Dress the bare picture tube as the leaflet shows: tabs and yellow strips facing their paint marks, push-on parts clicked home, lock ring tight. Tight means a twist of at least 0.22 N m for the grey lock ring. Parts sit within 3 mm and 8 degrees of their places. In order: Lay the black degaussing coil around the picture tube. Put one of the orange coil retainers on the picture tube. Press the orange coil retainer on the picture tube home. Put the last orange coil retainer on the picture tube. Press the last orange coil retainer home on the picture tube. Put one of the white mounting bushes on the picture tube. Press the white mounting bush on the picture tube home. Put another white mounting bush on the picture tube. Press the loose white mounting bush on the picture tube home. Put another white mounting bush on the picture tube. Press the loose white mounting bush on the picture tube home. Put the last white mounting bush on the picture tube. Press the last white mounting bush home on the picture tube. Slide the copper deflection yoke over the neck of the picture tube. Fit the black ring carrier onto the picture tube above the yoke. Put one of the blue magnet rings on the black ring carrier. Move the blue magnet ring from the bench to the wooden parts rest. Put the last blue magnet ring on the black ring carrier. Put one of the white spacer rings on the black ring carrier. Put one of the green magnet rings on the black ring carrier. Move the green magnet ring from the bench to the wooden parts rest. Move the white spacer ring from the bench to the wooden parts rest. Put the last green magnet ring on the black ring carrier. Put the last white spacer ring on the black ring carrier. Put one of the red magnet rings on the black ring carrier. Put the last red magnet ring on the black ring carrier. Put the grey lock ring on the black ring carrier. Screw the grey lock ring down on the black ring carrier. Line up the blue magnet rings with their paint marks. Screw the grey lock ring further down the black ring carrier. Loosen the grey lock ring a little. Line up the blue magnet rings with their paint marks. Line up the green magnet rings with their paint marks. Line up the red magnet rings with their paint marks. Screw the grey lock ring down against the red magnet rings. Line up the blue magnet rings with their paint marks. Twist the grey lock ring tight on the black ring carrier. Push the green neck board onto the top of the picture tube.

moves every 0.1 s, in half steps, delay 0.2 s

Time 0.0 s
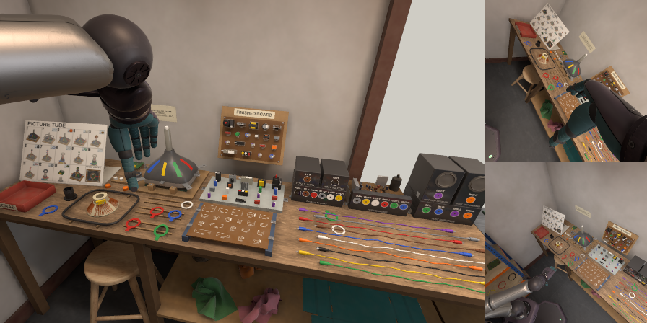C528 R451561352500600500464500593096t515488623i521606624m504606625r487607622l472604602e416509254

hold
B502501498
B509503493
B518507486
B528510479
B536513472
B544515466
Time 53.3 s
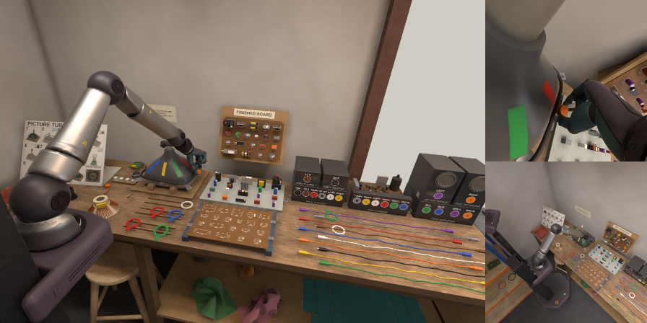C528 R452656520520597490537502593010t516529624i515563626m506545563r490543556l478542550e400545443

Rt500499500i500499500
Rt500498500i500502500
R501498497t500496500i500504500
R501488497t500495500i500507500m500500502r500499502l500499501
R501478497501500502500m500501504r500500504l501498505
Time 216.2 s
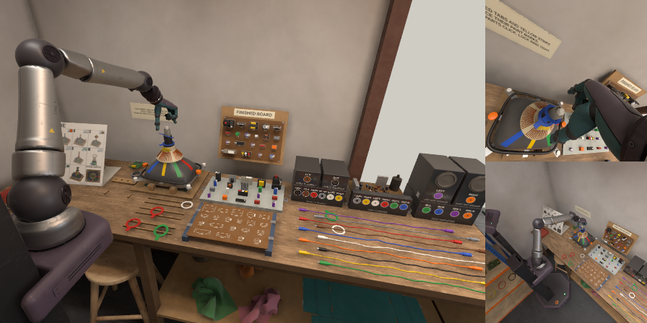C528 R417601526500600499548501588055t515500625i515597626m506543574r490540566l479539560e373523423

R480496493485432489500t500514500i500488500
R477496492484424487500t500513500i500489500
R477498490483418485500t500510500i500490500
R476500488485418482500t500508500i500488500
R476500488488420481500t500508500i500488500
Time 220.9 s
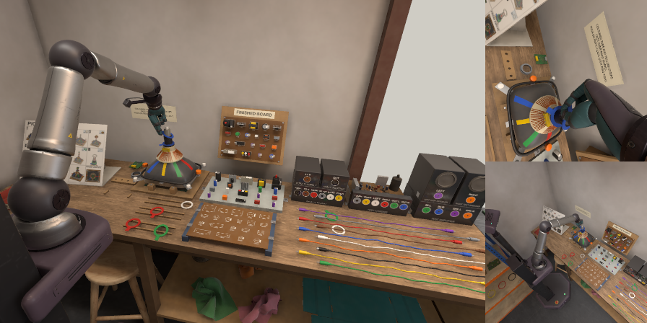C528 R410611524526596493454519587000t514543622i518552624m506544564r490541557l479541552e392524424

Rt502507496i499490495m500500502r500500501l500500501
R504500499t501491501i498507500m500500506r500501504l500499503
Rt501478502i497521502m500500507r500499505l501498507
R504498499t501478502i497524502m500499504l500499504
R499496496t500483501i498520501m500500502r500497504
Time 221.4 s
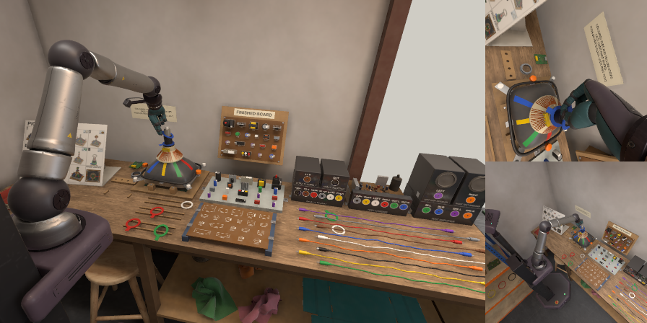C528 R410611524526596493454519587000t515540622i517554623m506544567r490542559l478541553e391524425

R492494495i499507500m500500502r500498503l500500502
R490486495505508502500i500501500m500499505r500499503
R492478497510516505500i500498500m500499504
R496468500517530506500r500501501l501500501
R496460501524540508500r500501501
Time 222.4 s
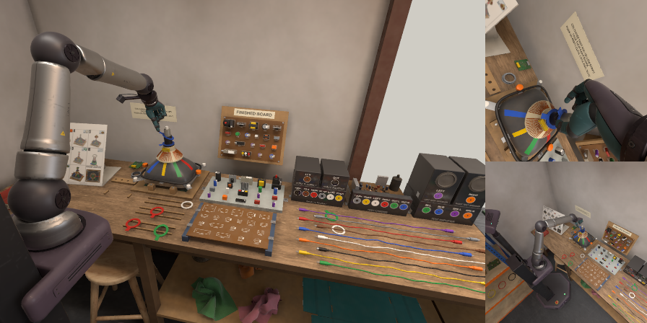C528 R408603524521598502478502598022t515520624i515573625m506543574r490540566l479540559e385518417

R501496497502502499500t500503500i500495500
R501498497i500495500
Rt500503500i500495500
Rt500503500i500495500
Rt500503500i500495500
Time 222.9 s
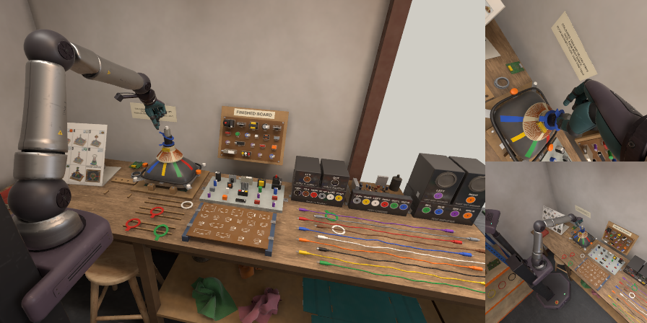C528 R408602525520598504482500598015t515525624i515566625m506543574r490540566l479540559e384518416

Rt500503500i501495500
Rt500503500i501495500
Rt500504500i501495500
Rt500504500i500495500
Rt500504500i500495500
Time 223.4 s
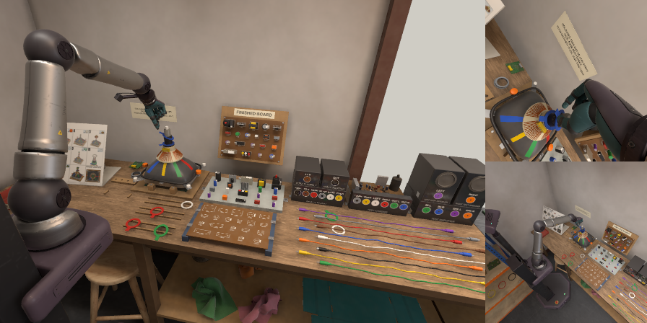C528 R408602525520598504482500598007t515529624i516558626m506543574r490540566l479540559e384518416

Rt500504500i501495500
Rt500504500
Rt500504500
Rt500504500i500498499
Rt500504500
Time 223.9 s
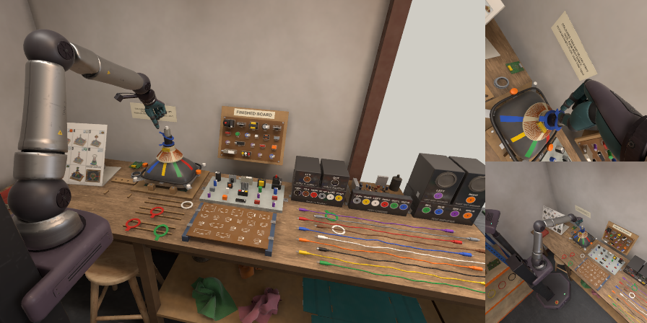C528 R408602525520598504482500598000t515535624i517552626m506543574r490540566l479540559e384518416

Rt500504500
Rt500504500
Rt500505500i500499500
Rt500503499i500497499
Rt500504498i501494498m500500498r500500498l500500499
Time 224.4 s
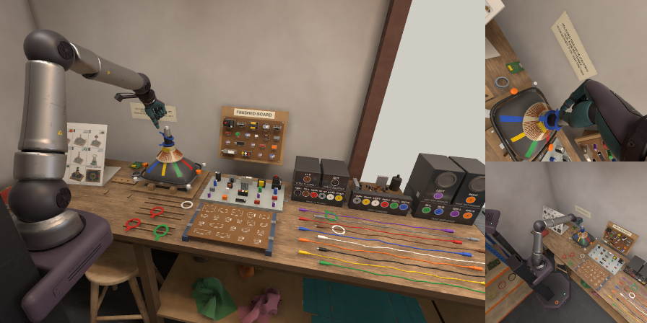C528 R408602525520598504482500598000t515539625i517552625m506543574r490540566l479540559e384518416

Rt500504498m500500497r500500497l500500498
R501500497502500499500m500500497r500500497l500500497
R508510499520510490500m500500497r500500497
R515520501542520482500m500500497r500501498l500500498
R515524501544522481500
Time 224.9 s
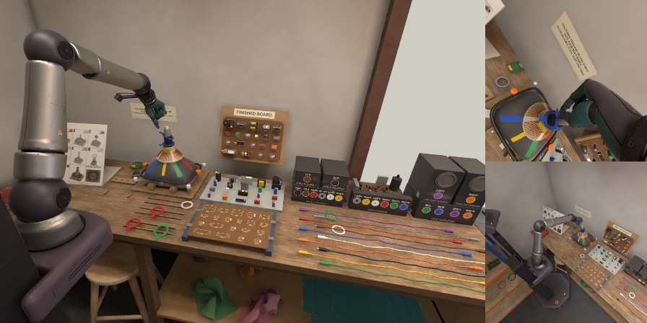C528 R408602525521598505482499598000t515540624i517551625m506543571r490540563l479540557e384518416

R512520498533516485500r500501499
R510516498
R508518499
R506516498i501496499
R501514497
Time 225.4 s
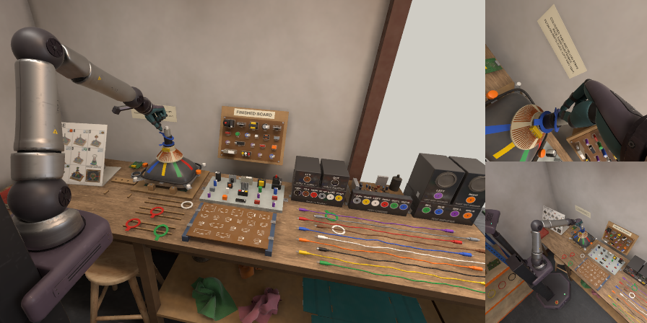C528 R410606526532592522492480598000t515540624i517551625m506543569r490541561l478540555e379517415

R499512496t500504499
R497510497
R495510498
R495508498
R494508496
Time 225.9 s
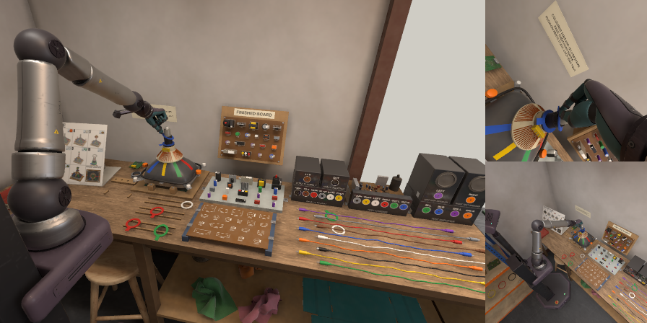C528 R410609526532592522492479598000t515540624i517551626m506543569r490541561l478540555e380518416

R494506496
R494504496
R495504498
R495504498
R495504498
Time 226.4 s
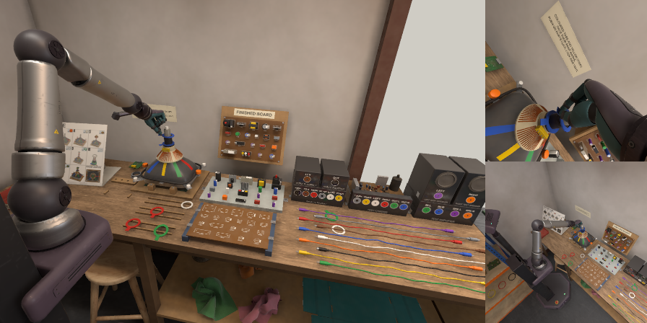C528 R409611526532592522492479597000t515540624i517551626m506543569r490541561l478540555e379518416

R494502496
R494500496t500503499
R492492497
R492482497
R492472497i500497499
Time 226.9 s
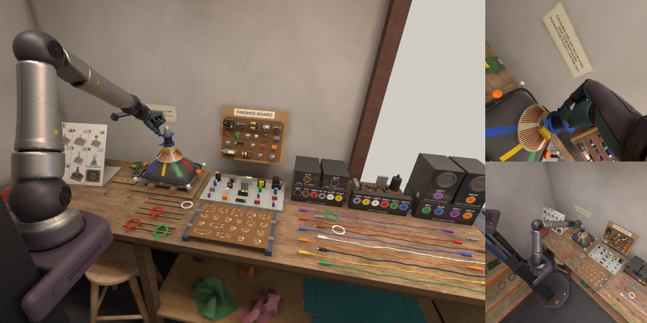C528 R408611526532592522492479597000t515540624i517551626m506543569r490541561l478540555e377518417

R494466496
R497470497
hold
hold
hold
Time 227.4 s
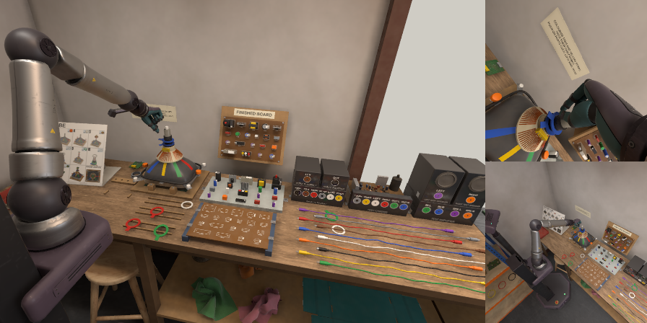C528 R406606525532592522492479597000t515539624i517551626m506543568r490541561l478540555e375517414

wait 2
Ri501497499
R501506504497504497500
R504516516487514490500
R506528532478524481500
R507536547468534474500
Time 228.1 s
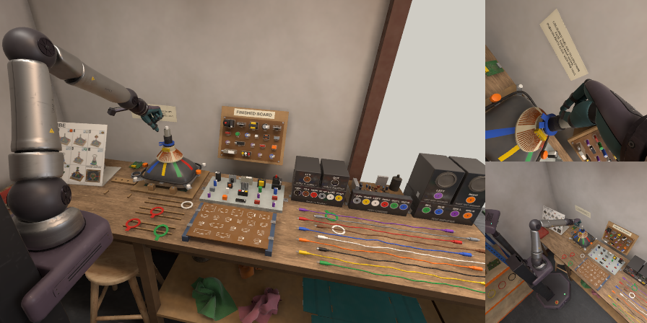C528 R406606526533592521493480598000t515540624i517551626m506543568r490541561l478540555e372519416

R504538550467538470500
R503534535476528477500
R500534517488516485500
R503542501495504493500
R502550495499498498500
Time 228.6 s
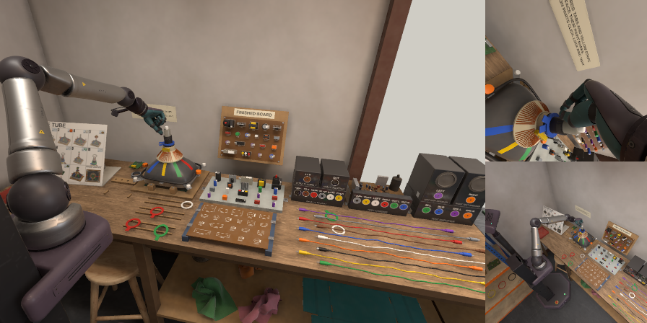C528 R408614533548588495511499599000t515540624i518551626m506543568r490541561l478540555e349539431

R499546496500492500500
R498536494500488500500
R498522490500482500500
R499510485500476500500
R496502484500472500500
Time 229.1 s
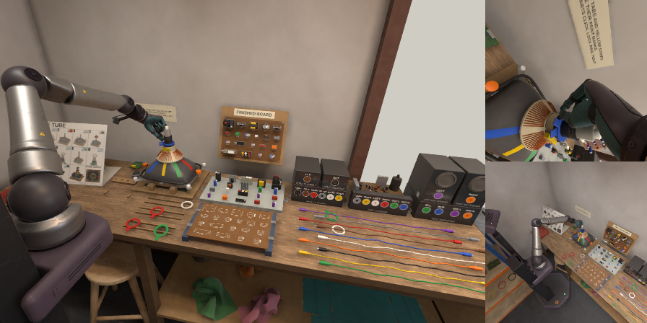C528 R408622533550587496508500600000t515540624i518551626m506543568r490541561l478540555e350541433

R496498484502470499500
R496498484501468502500
R498498484501468502500
R498498484501470502500
R498498484500470500500
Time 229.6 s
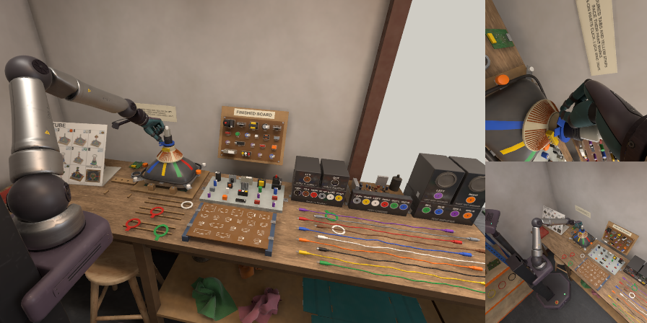C528 R407623531550587505489500599000t515540624i518551626m506543568r490541561l478540555e361531429

R498498484500470500500
R498498484500470500500
R501496485501470502500
R501496485501470502500
R502496484501470502500
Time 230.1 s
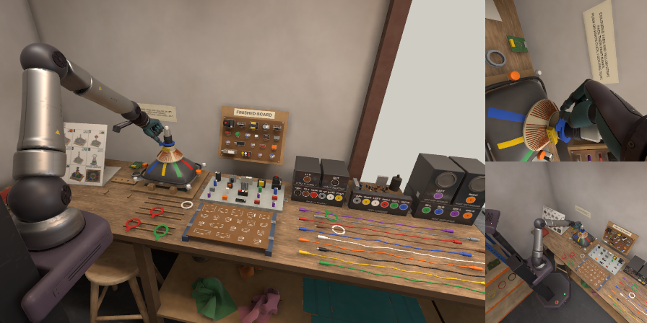C528 R406624528548587515469500595000t515540624i518551626m506543568r490541561l478540555e377524425

R502498484500470500500
R502498484502470499500
R503496486502472499500
R502496489501480502500
R500496494501492502500
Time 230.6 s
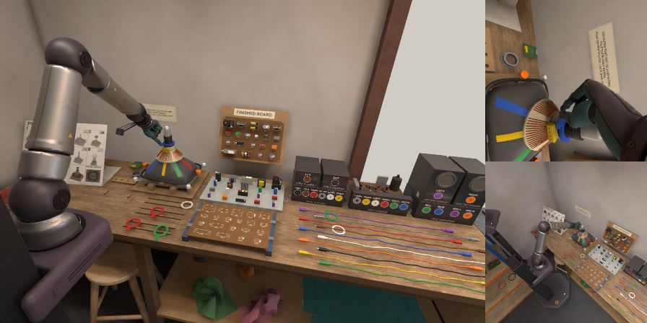C528 R406624526544586525450500587000t515540624i518551626m506543568r490541561l478540555e396522421

R498496501501506502500
R495492504500518500500
R493478503500520500500
R487466499500518500500
R486454492
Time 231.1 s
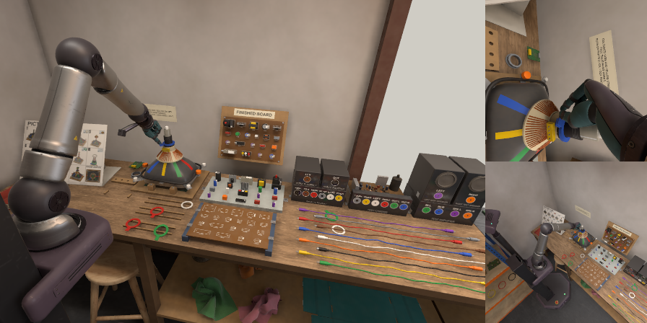C528 R406623526543587525449500586000t515540624i518551626m506543568r490541561l478540555e394522421

R485454489
hold
R495482493
hold
hold
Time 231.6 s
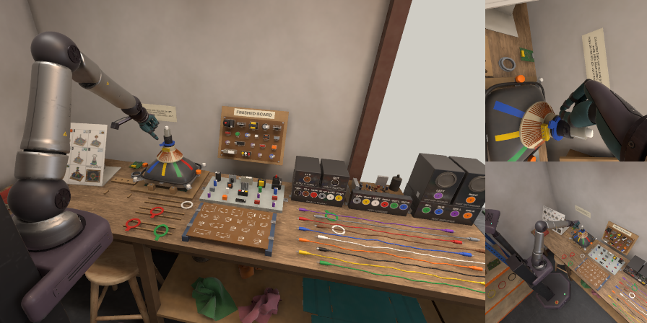C528 R403616525544587523455500589000t515540624i518551626m506543568r490541561l478540555e386519418

hold
R511502485500488500500t500502498i500498499
R520506475500476500500t500498499i499503500m500500502r500500501l501500501
R528506468500468500500t500490500i498512501m500500504r500499503l501499502
R529502470501468502500t500487500i498516500m500500505r500498503l501499503
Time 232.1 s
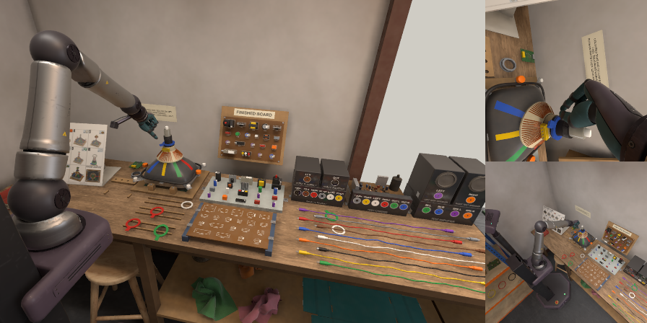C528 R404616523544587524451500587000t515539623i517552625m506543569r490541561l478540555e391518416

R522500474501472502500t500489501m500500504r500499503
R515498479503478501500r500500502l500500502
R509498486t500499500
Rr500501501
R502498495500498500500t500501500
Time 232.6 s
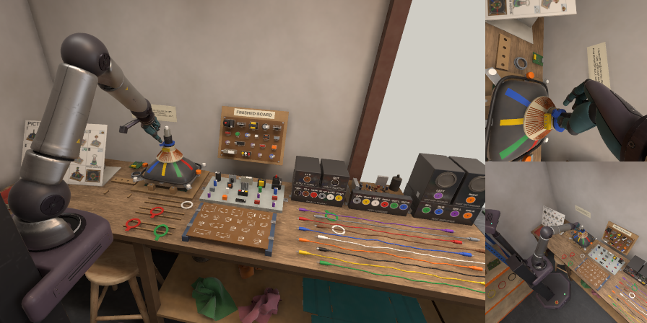C528 R408617519538587532436500577014t515526624i515567625m506543574r490540565l479539559e410519411

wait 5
R500498500
hold
hold
hold
R503512503
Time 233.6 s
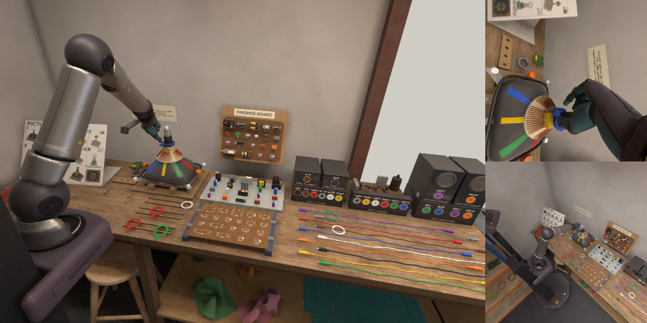C528 R408617519538587533435500576013t515527624i515568625m506543574r490540566l479539559e411519410

R508522505
R509530507
R508528503
R504520500
R502514499
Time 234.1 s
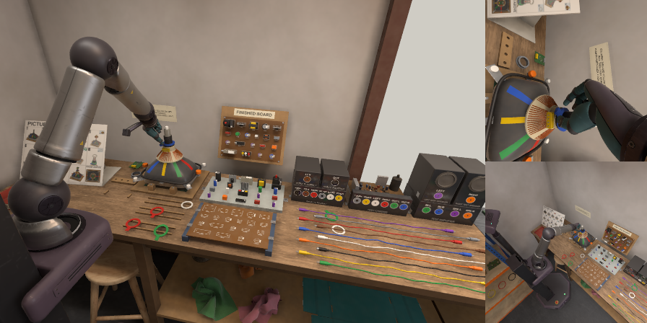C528 R409621520538587532435500576013t515527624i515568625m506543574r490540566l479539559e413522413

R499510498
R499508498
hold
R501502497
hold
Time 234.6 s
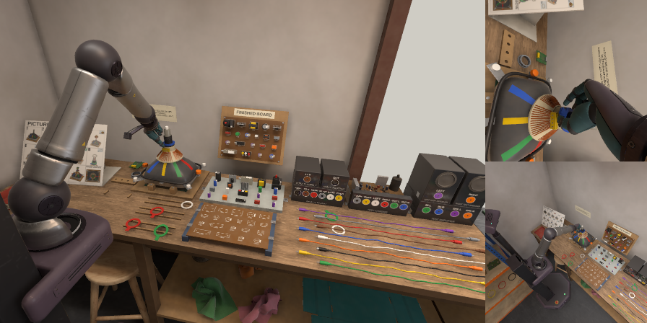C528 R409623520538587533435500576013t515527624i515568625m506543574r490540566l479539559e414523414

Rt500504500i500497500
hold
Rt500504500i500497500
Rt500503500i500497500
Rt500502499
Rt501509497i501491497m500500498r500500498l500501499
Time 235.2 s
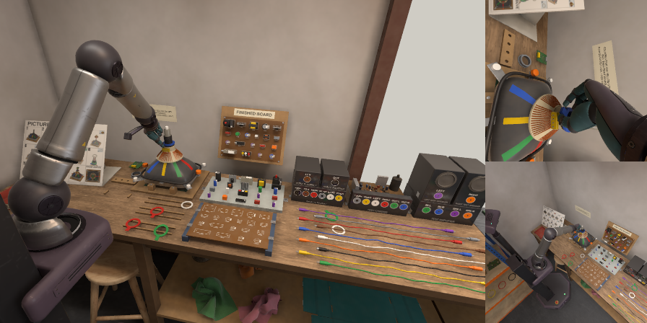C528 R410623520538587533435500576008t515531624i515565625m506543574r490540566l479539559e414523414

Rt500503499i500497499m499500500r499500500l500501500
Rt501509497i502491497m500500498r500500498l500500499
Rt502517494i503484494m500500497r500500497l500500497
Rt502519493i503482493l501500497
Rm500500497r500500497
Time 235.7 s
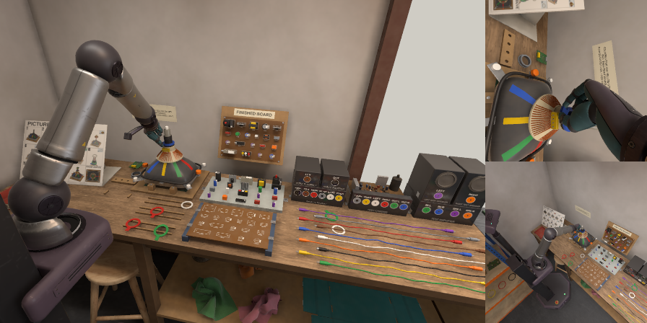C528 R410623520538587533435500576001t515535623i516560624m506543573r490540564l478539558e414523414

Rm500500497r500500497l501501498
Ri503482493m500500497l500501498
Rm500500497r500500497l500500498
Rm500500497r500501497l500500498
hold
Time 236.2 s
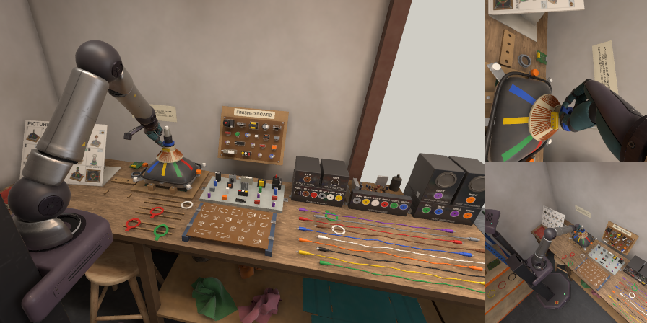C528 R410623520538587533435500576000t515536623i518559624m506544567r490540559l479540554e414523414

Rm500500497l500501498
R497500499500502500500m500501498r500501499
R498500501500506500500
R496500501500510500500
R496500501500512500500t503518493i501482493m500501499r499501499l500501499
R494500502500512500500
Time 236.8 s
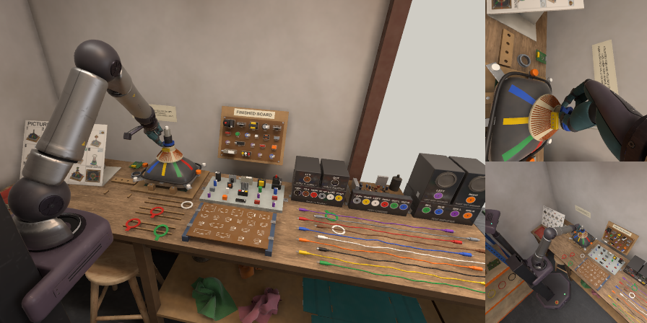C528 R410623520539587531437500578001t515536623i518559624m506544564r490542557l478541551e412522415

R495500504500512500500
R497498503500512500500
Rt503516494i502484494
Ri502485494r500501500
Rt503515495i502486495
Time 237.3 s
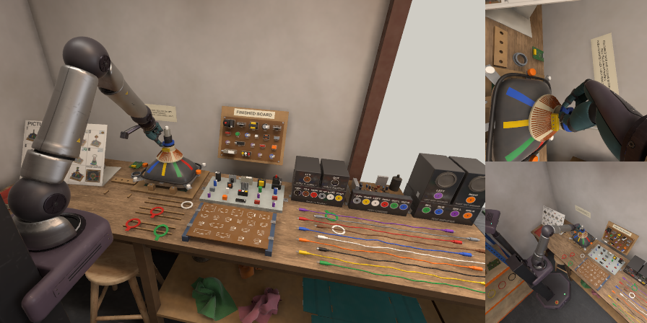C528 R409623521541587528444500583001t516536623i516559624m506545563r490543556l478542551e404521417

Rt502514495
Ri502487495
Rt501513495
hold
Rt501514495
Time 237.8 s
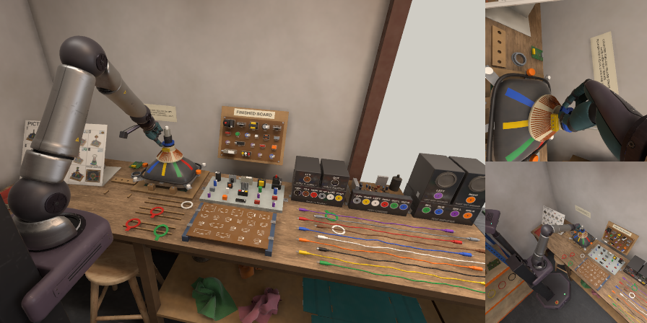C528 R409623521541587528444500583001t516536623i516560625m506545563r490543556l478542551e404521417

R501500497t501507498i501493498
Rt501500500i500500501
Rt500498500i500502500
hold
R499496496
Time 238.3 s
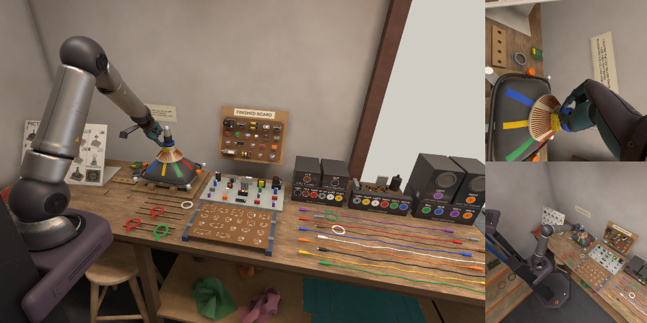C528 R409623521541587528444500583003t516535623i516561625m506545563r490543556l478542551e404521417

R496490495
R493482492
R487472488
R483464485
R481458484
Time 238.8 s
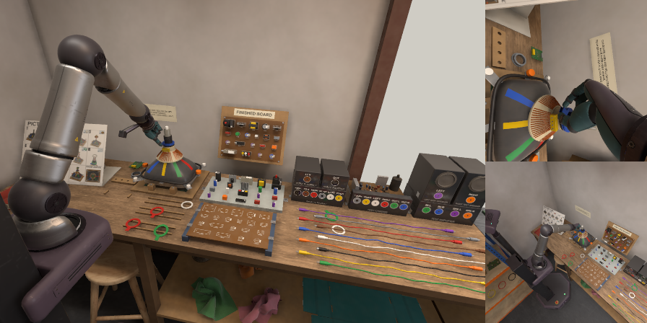C528 R408621520541587528444500583005t516534623i516562625m506545563r490543556l478542551e403520415

R487462488t500499500m500500502r500499502l500499501
R493474492t500497501i500501501m500498506r500498505l501497503
R496488495t499497501m500499505r500499504l500499504
Rm500499507r500497504l500499503
Rt499498501i499500500m500500505r500498504l501499506
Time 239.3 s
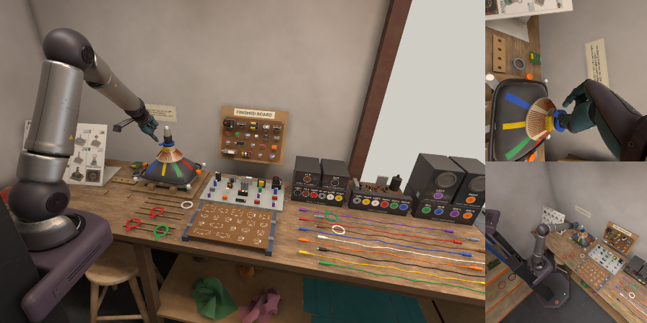C528 R405615518541587528444500583007t516532624i516563625m507544567r490542560l478540553e399517412

Rm500500505
hold
Rt500499500i500503500
Rt500490501i500513502m499501511
Rt500476502i503527502m498510532r500500501
Rt500465499i507535499m497542548
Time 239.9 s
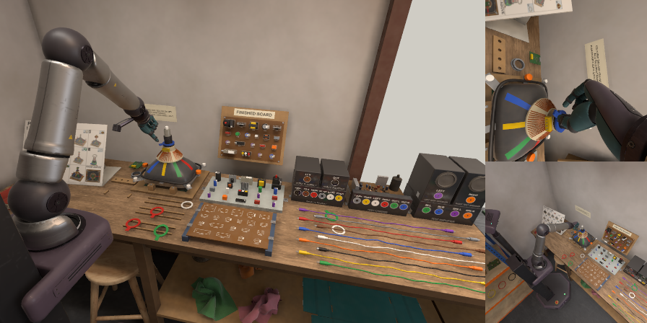C528 R405615518541587528444500583010t515529625i515565626m507544574r490540564l479539559e399517411

Rt500468497i507528497m498557540r500501502
Ri506517497m502546520
Rm503528502
hold
hold
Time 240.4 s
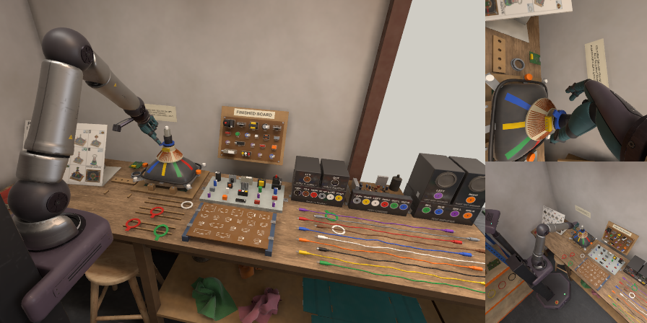C528 R405615518541587528444500583096t515489623i523605624m505598627r490540566l479539559e399517411

Rm500502500
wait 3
R511496472499506503500t500511501i500488500m500488500
R522494446496512506500
R539496417494522511500t500514501i500489500m500488500
R551502399491532516500t500512500i500489500m500488500
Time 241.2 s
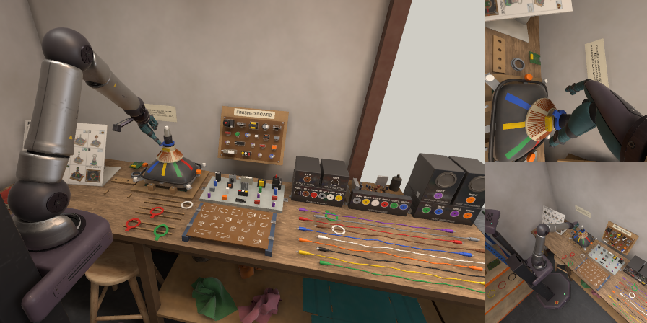C528 R405615517541587527445500584090t515494624i523597626m506600625r490540566l479539559e399516409

R566518389489540521500t500511500i500494500m500489500
R576534387489546526500t500506500i500495500m500495500
R586556390489548528500t500501500i501500500
R593572397492550529500t500507500i500496500m500497500r500500499l500500499
R597592407492550529500t500499500i500499500m500499500r500499500l500500501
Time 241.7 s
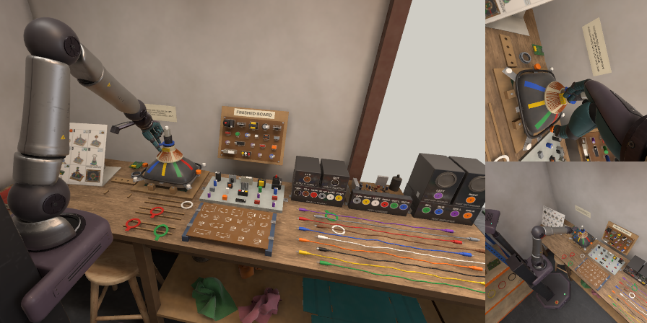C528 R416618496534593513467499594061t515509624i524585625m506585625r490540566l479539559e400512398

R596604416494550530500t500509500i499495500m500495500r500500499l500500499
R591614431496550529500t500498500i500501500m500499500r500500501l500500501
R583618444501548530500i500501500
R573620461502546527500m500501500
R563618476503542525500m500501500
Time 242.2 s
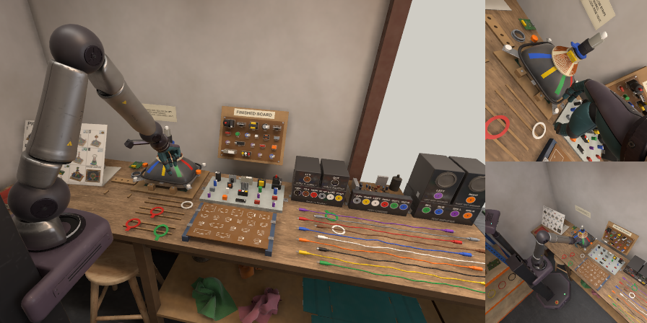C528 R434638479517599500501500600054t515513625i523582625m506582625r490540566l479539559e421518398

R550606491503536520500
R537592501504528516500
R521562505
R507534502501508504500
hold
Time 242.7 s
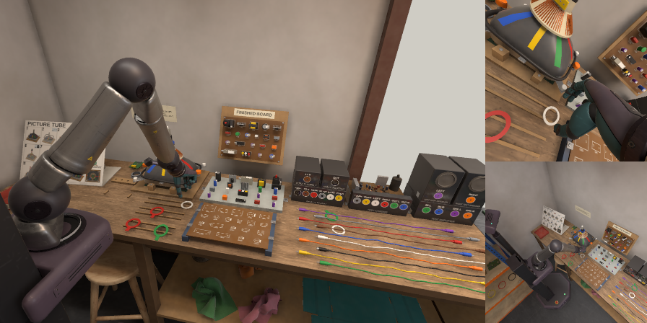C528 R445660476501600500526500596058t515510624i524584625m506583625r490540566l479539560e442534401

R499502498
hold
hold
R499516498e517518500
R499532498e529534504
R501546497
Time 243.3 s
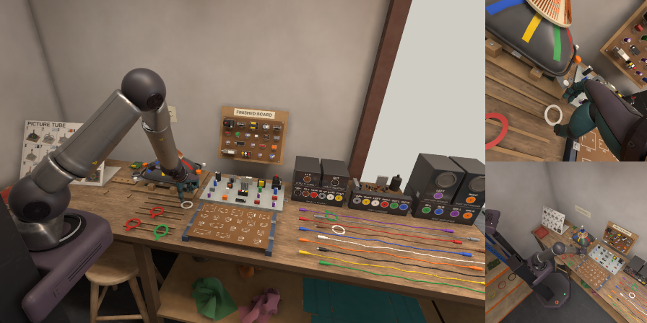C528 R445663476500600500528500596058t515510624i524584625m506583625r490540566l479539560e443536402

R501548497
R499542496
R499534498
R499526498
R499520498t500505500i500495500m500495500
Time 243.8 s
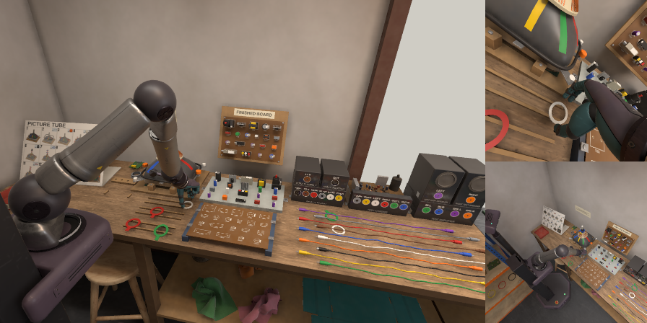C528 R445671476500600500528500596058t515510624i524584625m506583625r490540566l479539560e450545403

R499514498
R499510498t500505500i500495500m500495500
Rt500504500i500495500m500495500
Rt500504500i500495500m500495500
Rt500499500i500499500m500498500
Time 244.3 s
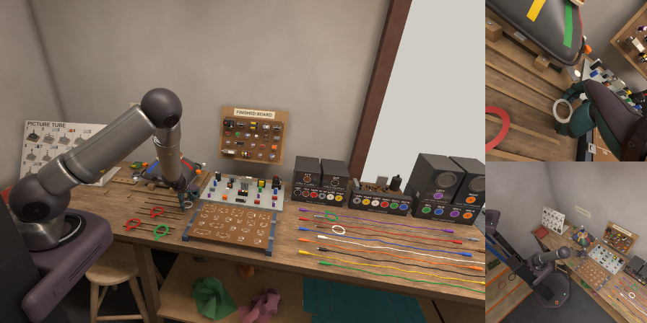C528 R445675476500600500528500596049t515515625i524579625m506578625r490540566l479539560e452548404

Rt500505499i500499499r500500499l500500499
Rt500510499i500497500m500497499r500500497l501500497
Rt501515498i499494499m500495498
R497498499t501513498r500500497l501501497
R497486499t501514498i499493499m500493498r500500497l501500497
R499468498m500493499r500500497
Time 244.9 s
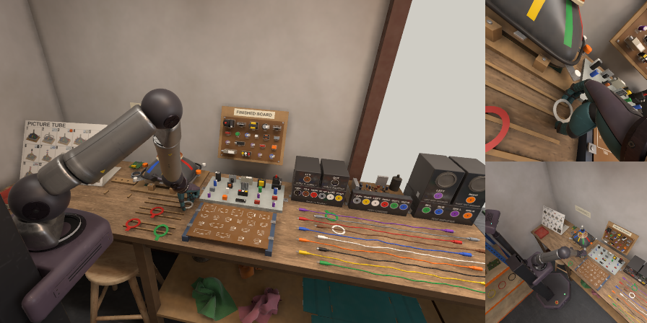C528 R445675476500600500528500596045t515516624i524577625m506577625r490540563l479539557e452548404

R501438497500502500500r500500497l500500498
R502412499r500500497l500500498
R497386510500504500500
R492368523500504500500r500501497l500501498
R485356538500506500500
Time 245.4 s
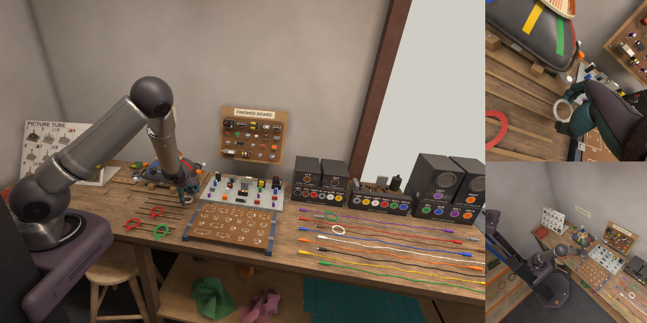C528 R446663476500600500529500596045t515516624i524577625m506576625r490540559l479539554e443536402

R480348553500506500500
R475346563500508500500
R471344569500508500500r500501499l500501499
R465346576503508501500
R463348581503508501500
